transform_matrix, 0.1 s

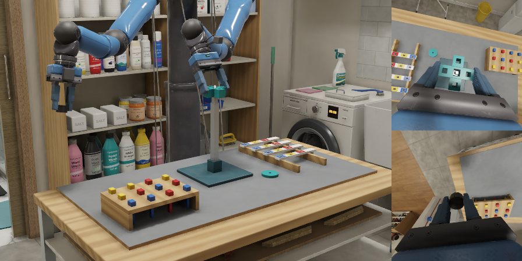R 632 -642 282, 21 -16 -97, -20 96 -20, 33. L 654 -151 310, 56 15 -82, 26 -97 0, 75. Base. Camera 2213 -791 612, -91 33 -26, 35 94 0
right matrix: -0.957 -0.202 0.208 0.632 -0.236 0.959 -0.156 -0.642 -0.168 -0.198 -0.966 0.282; gripper: 0.033
left matrix: 0.791 0.257 0.556 0.654 0.210 -0.966 0.148 -0.151 0.575 0.000 -0.818 0.310; gripper: 0.075
base: 0.000 0.000 0.000

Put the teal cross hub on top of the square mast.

right matrix: -0.957 -0.202 0.208 0.632 -0.236 0.959 -0.156 -0.641 -0.168 -0.198 -0.966 0.283; gripper: 0.021
left matrix: 0.790 0.257 0.556 0.654 0.211 -0.966 0.148 -0.151 0.575 0.001 -0.818 0.310; gripper: 0.064
